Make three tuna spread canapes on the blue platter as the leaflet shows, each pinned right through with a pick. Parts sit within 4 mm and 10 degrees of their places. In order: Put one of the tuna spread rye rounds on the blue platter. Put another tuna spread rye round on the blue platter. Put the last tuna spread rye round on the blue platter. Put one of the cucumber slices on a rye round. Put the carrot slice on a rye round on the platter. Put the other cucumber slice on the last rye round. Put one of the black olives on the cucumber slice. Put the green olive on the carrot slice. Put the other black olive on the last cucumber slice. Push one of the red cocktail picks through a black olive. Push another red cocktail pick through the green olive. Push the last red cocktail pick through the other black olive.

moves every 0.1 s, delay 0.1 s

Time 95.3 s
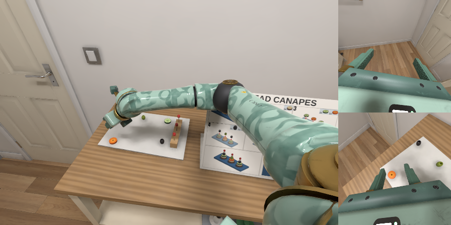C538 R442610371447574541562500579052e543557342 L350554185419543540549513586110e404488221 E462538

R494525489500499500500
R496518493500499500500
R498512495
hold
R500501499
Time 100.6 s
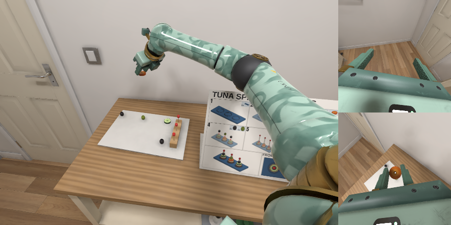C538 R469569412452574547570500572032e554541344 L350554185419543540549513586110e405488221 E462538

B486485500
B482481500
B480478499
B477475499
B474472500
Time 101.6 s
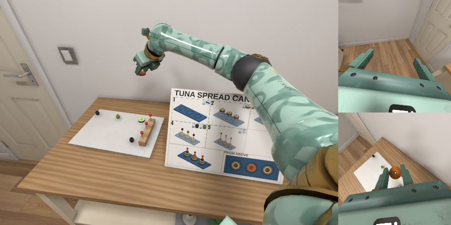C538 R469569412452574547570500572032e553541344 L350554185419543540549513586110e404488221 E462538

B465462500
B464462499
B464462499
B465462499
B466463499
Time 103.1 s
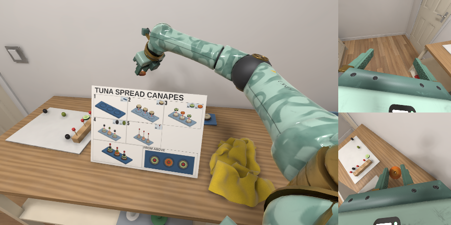C537 R469569412452574547570500572032e553541344 L350554185419542540549513586110e404488221 E462538

B495494500
hold
hold
hold
hold
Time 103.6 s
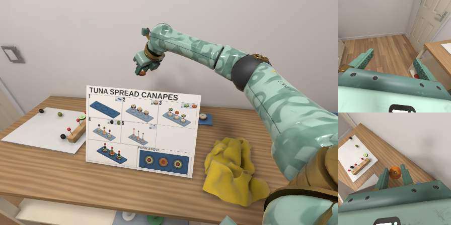C538 R469569412452574547570500572032e553541344 L350554185419542540549513586110e404488221 E462538

hold
hold
hold
R505500504
R510500508500501500500
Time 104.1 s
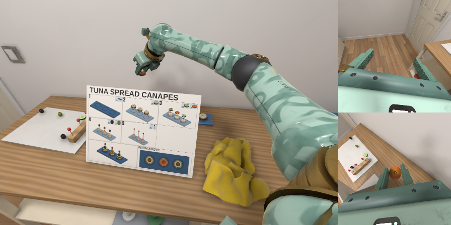C538 R470569412452574547570500572032e553541344 L350554185419543540549513586110e404488221 E462538

R518503512
R525507515500502500500
R534514514500503500500
R541520512500505500500
R543525506500505500500
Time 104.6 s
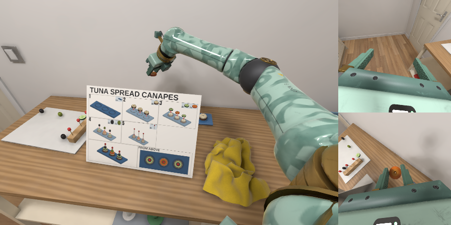C538 R481572418454574548572500569032e559543343 L350554185419543540549513586110e404488221 E462538

R544529501500505500500
R542532496500506500500
R540533493500506500500
R538535490500506500500
R537536487499506500500
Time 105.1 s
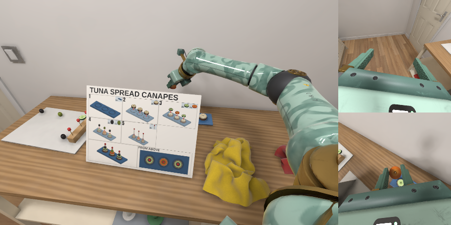C538 R506590418460574554580499560032e577549338 L350554185419542540549513586110e404488221 E462538

R535537485499506500500
R534538484500506500500
R530537483500505500500
R526535483500504500500
R521531485500503500500
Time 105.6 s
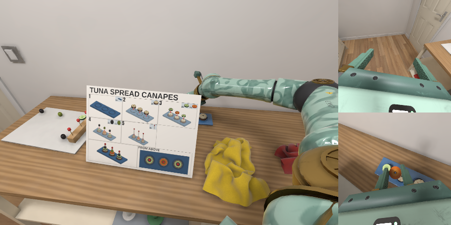C538 R523611410466574558586500551032e591551330 L350554185419542540549513586110e404488221 E462538

R516524487
R511517491499501500500
R507511494
R504505497
hold
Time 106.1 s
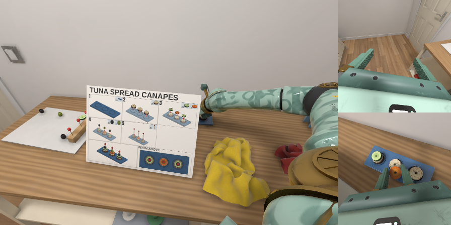C538 R530621405468574558587500549032e596552327 L350554185419542540549513586110e404489221 E462538

R500500499
hold
R500500501
R497500506501500500500
R494500511
R492502514
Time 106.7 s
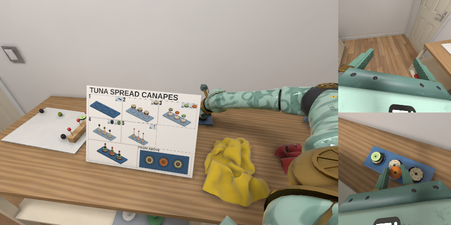C537 R529622406467574559587500549032e595552327 L350554185419542540549513586110e404489221 E462538

R492505515e486504509
R494506510
R497506505
R500504501
R501502500500500500519
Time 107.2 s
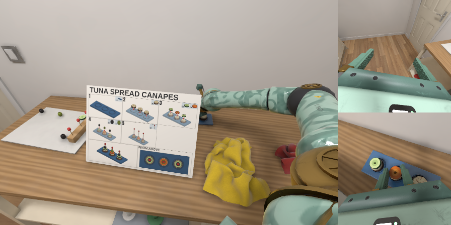C538 R527625412467574559587500549032e590555331 L350554185419542540549513586110e404488221 E462538

hold
hold
hold
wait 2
R500495500
R500489500
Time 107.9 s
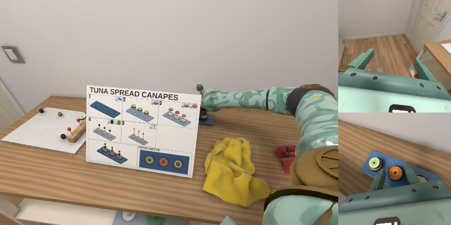C538 R527625412467574559587500549051e589555331 L350554185419542540549513586110e404488221 E462538

R500482500
R500476500
R500468500
R500461500500501500500
R501455501500505500500
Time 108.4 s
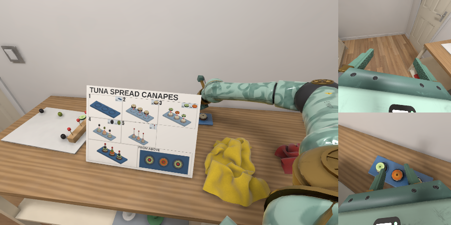C538 R527612412468574559587500548051e592551330 L350554185419542540549513586110e404488221 E462538

R500452502500508500492
R500452503501512500500
R500454503501516501500
R499457505501518501500
R498459506501518500500
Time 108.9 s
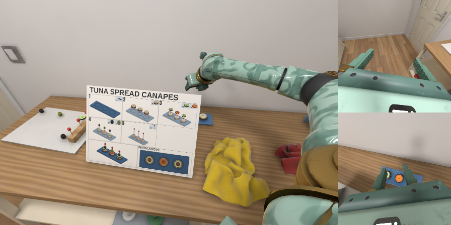C538 R527587413480573565596500529043e593546330 L350554185419542540549513586110e404488221 E462538

R497460508501517500500
R495463509501515500500e478490513
R491471511501511500500
R489479512500507500500
R490491511
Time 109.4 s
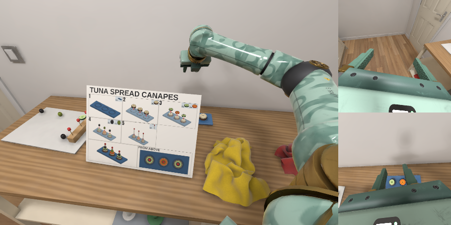C537 R524568418497572569600500504043e583542336 L350554185419542540549513586110e404488221 E462538

R493500508
R497502504
hold
hold
hold
R500500500 B501502500
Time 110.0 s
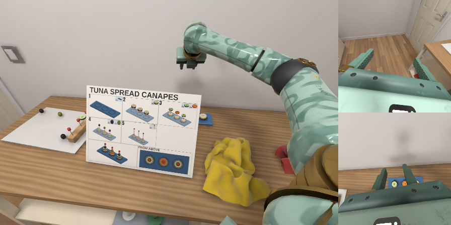C537 R521568421498573569600500503043e577542338 L350554185419542540549513586110e404488221 E462538

B504505500
B506508500
B509512501
B512516501
B514519501
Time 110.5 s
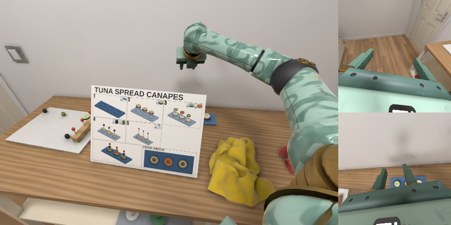C538 R521568421498573569600500503043e578542338 L350553185419542540549513586110e405488221 E462538

B516522501
B519526501
B521529501
B522531501
B524533501
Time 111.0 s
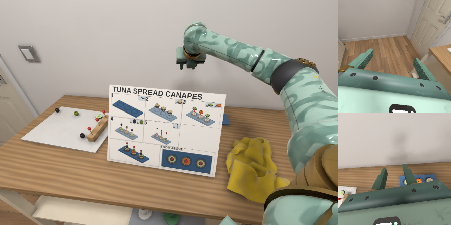C538 R521568421498573569600500503043e579542338 L350554185419542540549513586110e406488221 E462538

B526535502
B527537502
B528539502
B529540502
B530540502
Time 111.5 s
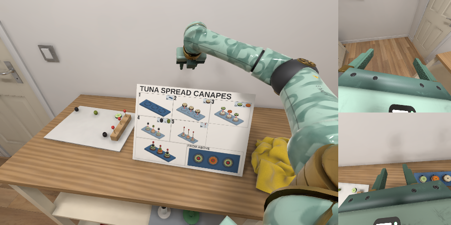C538 R521568421498573569600500503043e580542338 L350554185419542540549513586110e407488221 E462538

B531541501
B531541501
B530541502
B529541502
B529540502
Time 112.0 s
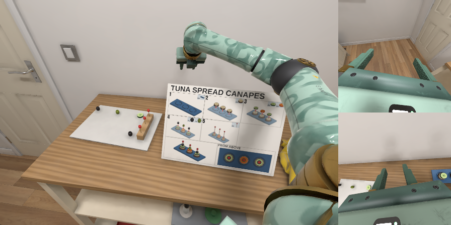C538 R521568421498573569600500503043e580542338 L350554185419543540549513586110e407488221 E462538

B529539502
B527537502
B526535501
B525534501
B523532501
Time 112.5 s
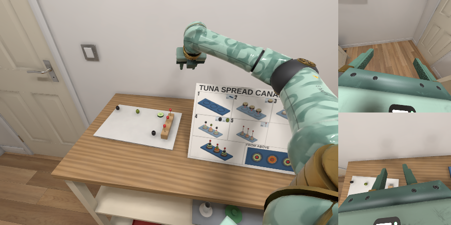C537 R521568421498573569600500503043e580542338 L350554185419543540549513586110e407488221 E462538

B521528502
B519525502
B516523501
B514520500
B512516501
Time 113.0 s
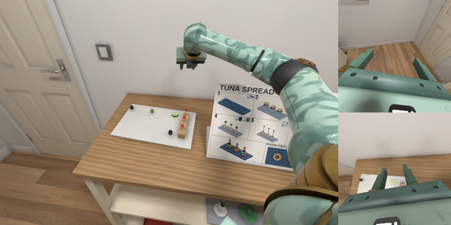C538 R521568421498573569600500503043e579542338 L350554185419543540549513586110e406488221 E462538

B510513501
B507510500
B504506500
hold
hold
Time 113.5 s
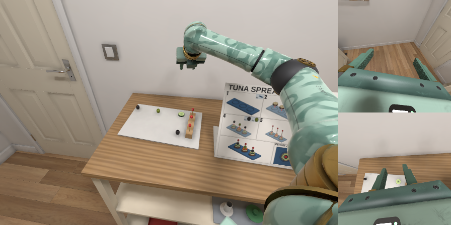C537 R521568421498573569600500503043e578542338 L350554185419543540549513586110e405488221 E462538

hold
hold
hold
hold
hold
R498503498500501500500
